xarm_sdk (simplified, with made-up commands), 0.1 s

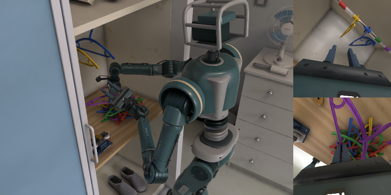R 592 42 131, 12 13 -98, 76 -65 1, 4. L 455 206 357, 89 10 45, -11 -90 42, 36. Base. Camera -388 1065 1084, 48 -68 -55, -82 -57 -1
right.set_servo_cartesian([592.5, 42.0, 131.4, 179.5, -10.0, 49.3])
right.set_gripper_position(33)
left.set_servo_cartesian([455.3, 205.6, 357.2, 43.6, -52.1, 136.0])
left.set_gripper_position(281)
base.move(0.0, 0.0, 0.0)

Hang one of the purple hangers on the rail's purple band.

right.set_servo_cartesian([586.9, 57.3, 151.5, 179.3, -12.8, 73.9])
right.set_gripper_position(2)
left.set_servo_cartesian([444.8, 200.7, 322.6, 57.8, -46.6, 121.8])
base.move(0.0, 0.1, 0.0)
